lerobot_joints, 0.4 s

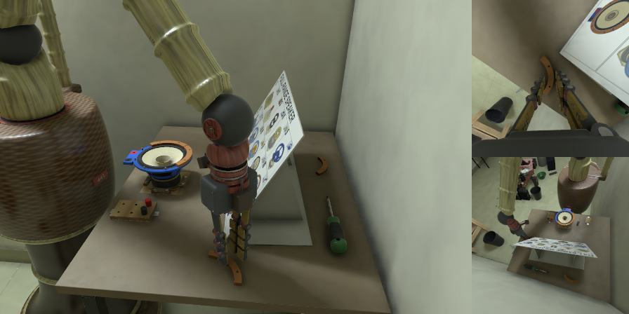R joints 18 36 31 71 0 42 17, 663 -206 43, 0 0 -100, 58 82 0, 25. Torso joints 244. Camera 828 -681 539, -26 83 -49, 95 30 -1
{"j1.pos": 18.2, "j2.pos": 36.2, "j3.pos": 30.7, "j4.pos": 71.5, "j5.pos": 0.4, "j6.pos": 41.5, "j7.pos": 16.8, "grip.pos": 19, "t1.pos": 243.6}

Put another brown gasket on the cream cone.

{"j1.pos": 18.0, "j2.pos": 36.2, "j3.pos": 30.7, "j4.pos": 71.5, "j5.pos": 0.3, "j6.pos": 41.3, "j7.pos": 17.0, "grip.pos": 19, "t1.pos": 243.6}
